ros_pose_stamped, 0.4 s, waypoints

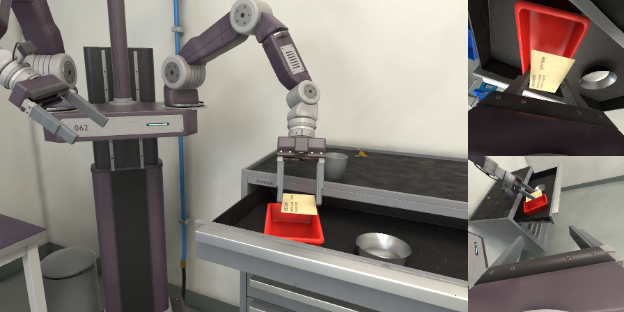R 372 -80 274, 29 73 -61, 88 -46 -12, 110. L 509 368 109, 47 -24 -85, 47 88 0, 76. Camera 1178 -6 403, -92 30 -25, 31 95 0
right_pose: {position: {x: 0.3723, y: -0.0799, z: 0.2739}, orientation: {x: -0.781, y: -0.442, z: -0.344, w: 0.275}}
right_gripper: {position: 0.1100}
left_pose: {position: {x: 0.5092, y: 0.3679, z: 0.1095}, orientation: {x: 0.232, y: 0.933, z: -0.064, w: 0.266}}
left_gripper: {position: 0.0756}

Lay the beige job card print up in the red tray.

right_pose: {position: {x: 0.3718, y: -0.0801, z: 0.2741}, orientation: {x: -0.780, y: -0.443, z: -0.345, w: 0.275}}
left_pose: {position: {x: 0.5046, y: 0.3563, z: 0.0997}, orientation: {x: 0.220, y: 0.941, z: -0.060, w: 0.250}}
left_gripper: {position: 0.0738}
